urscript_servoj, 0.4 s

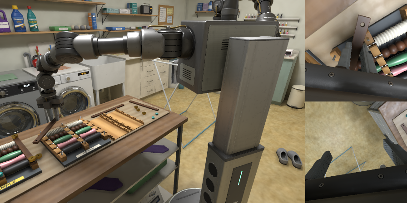R joints 135 33 -90 137 -76 43 -161, 339 -187 453, 0 0 -100, 0 100 0, 110. L joints 90 75 -122 56 -62 17 -123, 374 753 106, 0 0 -100, -31 -95 0, 20. Torso joints 833. Base. Camera -610 589 582, 85 -34 -40, -36 -93 1
servoj([2.3611, 0.5706, -1.5754, 2.3854, -1.3265, 0.7552, -2.8013]) # right
rq_move(0) # right
servoj([1.5632, 1.3037, -2.1224, 0.9706, -1.0891, 0.3039, -2.1449]) # left
rq_move(209) # left
set_torso([0.833])
set_base([0.000, 0.000, 0.0000])

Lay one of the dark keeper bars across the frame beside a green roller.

servoj([2.3613, 0.5715, -1.5753, 2.3864, -1.3264, 0.7550, -2.8010]) # right
servoj([1.4981, 1.4220, -2.0280, 0.9830, -1.1068, 0.2735, -1.7032]) # left
rq_move(255) # left
set_base([0.000, 0.000, 0.0005])
